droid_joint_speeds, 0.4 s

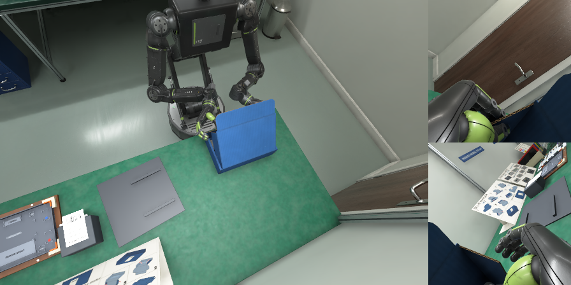R joints 28 19 -51 110 -53 -88 158, 558 -149 958, 99 15 -1, 15 -99 1, 47, tips 15 16 125, 21 78 125, 4 78 125, -12 78 121, -28 80 110. L joints 32 14 -50 102 -54 -85 160, 590 132 962, 99 -13 1, -13 -99 1, 0, tips 16 -40 124, 21 -52 126, 3 -52 125, -12 -51 121, -27 -55 108. Torso joints 360. Base. Camera 874 -361 1740, -32 24 -92, 38 92 10

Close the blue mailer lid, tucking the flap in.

[-0.11, 0.54, 0.07, 0.50, 0.36, 0.13, -0.34, 0.52, 0.000, 0.000, 0.000, 0.000, 0.000, 0.000, 0.000, 0.000, 0.000, 0.000, 0.000, 0.000, 0.000, 0.000, 0.000, 0.00, 0.00, 0.00, -0.01, 0.00, 0.00, 0.00, 1.00, 0.000, 0.000, 0.000, 0.000, 0.000, 0.000, 0.000, 0.000, 0.000, 0.000, 0.000, 0.000, 0.000, 0.000, 0.000, 0.000, 0.000, 0.000, 0.000]
